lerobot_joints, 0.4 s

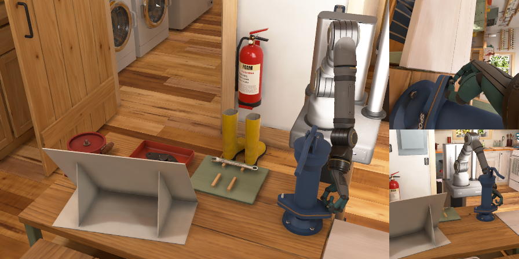R joints -14 24 4 125 37 -19 -78, 509 99 78, 37 -45 -82, 73 68 -4, 4, tips 15 27 91, 15 51 92, 5 37 63. Torso joints 565. Base. Camera 1646 207 1035, -77 -36 -53, -41 91 -2
{"j1.pos": -14.5, "j2.pos": 24.0, "j3.pos": 4.0, "j4.pos": 124.9, "j5.pos": 37.0, "j6.pos": -19.2, "j7.pos": -78.5, "grip.pos": 5, "thumb_x.pos": 14.5, "thumb_y.pos": 27.3, "thumb_z.pos": 90.7, "index_x.pos": 15.1, "index_y.pos": 50.6, "index_z.pos": 91.9, "middle_x.pos": 5.4, "middle_y.pos": 36.9, "middle_z.pos": 62.7, "t1.pos": 565.2, "forward.pos": 0.0, "left.pos": 0.0, "turn_left.pos": 0.0}

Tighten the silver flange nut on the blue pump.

{"j1.pos": -25.9, "j2.pos": 25.9, "j3.pos": -4.2, "j4.pos": 120.4, "j5.pos": 73.9, "j6.pos": -21.9, "j7.pos": -87.8, "grip.pos": 0, "thumb_x.pos": 15.7, "thumb_y.pos": 34.9, "thumb_z.pos": 86.2, "index_x.pos": 17.3, "index_y.pos": 40.4, "index_z.pos": 86.6, "middle_x.pos": 5.4, "middle_y.pos": 36.9, "middle_z.pos": 58.9, "t1.pos": 565.0, "forward.pos": 0.0, "left.pos": 0.0, "turn_left.pos": 0.0}
